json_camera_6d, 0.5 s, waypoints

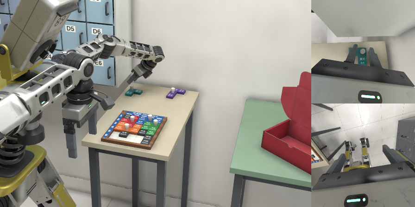R -189 98 1119, -2 89 45, -29 43 -86, 110. L -113 -114 2073, -57 53 63, 52 -37 77, 34. Base. Camera 1709, 2 -89 -45
{"right": {"position": [-0.189, 0.098, 1.119], "rotation": [0.958, 0.147, -0.248, -0.288, 0.431, -0.855], "gripper": 0.110}, "left": {"position": [-0.113, -0.114, 2.073], "rotation": [-0.641, -0.765, 0.064, 0.519, -0.371, 0.770], "gripper": 0.034}, "base": [0.000, 0.000, 0.000]}

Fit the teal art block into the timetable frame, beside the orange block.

{"right": {"position": [-0.189, 0.098, 1.119], "rotation": [0.958, 0.147, -0.248, -0.287, 0.431, -0.856], "gripper": 0.110}, "left": {"position": [-0.114, -0.083, 2.093], "rotation": [-0.637, -0.768, 0.063, 0.528, -0.376, 0.762], "gripper": 0.034}, "base": [0.000, 0.000, 0.000]}
